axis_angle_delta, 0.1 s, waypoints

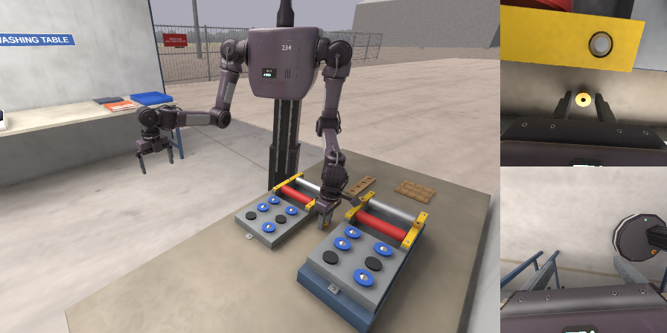R 490 -393 166, 0 0 -100, -93 38 0, 110. L 413 288 16, 0 0 -100, 91 -41 0, 42. Base. Camera 1125 278 619, -81 -33 -48, -37 93 0

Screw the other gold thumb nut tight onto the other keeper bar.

right position: 0.0 0.0 0.0; rotation: -0.02 -0.27 -0.96 0.9
left position: 0.0 0.0 0.0; rotation: 0.21 -0.08 0.97 0.6; gripper: 1.5
base: 0.0 0.0 0.0
